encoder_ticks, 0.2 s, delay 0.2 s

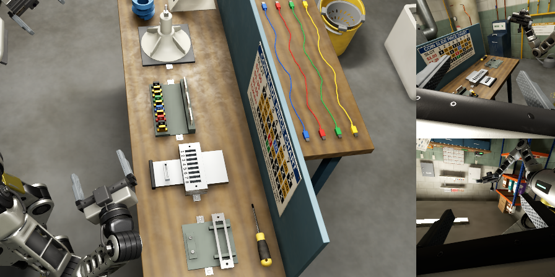R joints 20 32 38 119 -51 103 -45, 300 -255 1195, 11 99 -7, -94 8 -33, 110. L joints 16 47 29 120 -53 80 -55, 349 242 1223, 28 -96 -7, -89 -23 -40, 110. Torso joints 435. Base. Camera 209 -789 2166, 32 43 -85, 87 -49 8
2274,2407,2483,3406,1470,3215,1536,110,2227,2586,2377,3409,1449,2958,1424,110,435,0,0,2048

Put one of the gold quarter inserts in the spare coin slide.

2274,2407,2482,3405,1469,3216,1535,110,2228,2586,2374,3407,1448,2957,1424,110,435,47,-2,1993
